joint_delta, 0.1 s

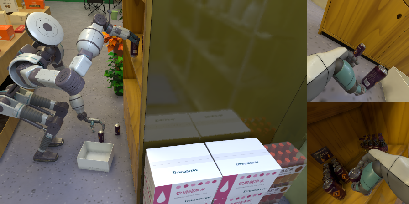R joints 147 43 -65 111 -124 91 -53, 820 -100 1195, 60 57 -57, 69 -73 -1, 49, tips 22 23 153, 30 93 155, 5 92 154. L joints 43 37 -70 59 58 46 61, 464 210 88, 37 -83 -41, -91 -41 0, 82, tips 21 -7 153, 30 -109 155, 5 -110 155. Torso joints 170. Base. Camera 804 -1531 1657, 11 82 -56, 99 -8 7

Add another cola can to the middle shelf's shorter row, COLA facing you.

R498480492480486500505485t503530493i500479496m501490498 L504483501486498497498499t500500500i500500500m500500500 B500500500
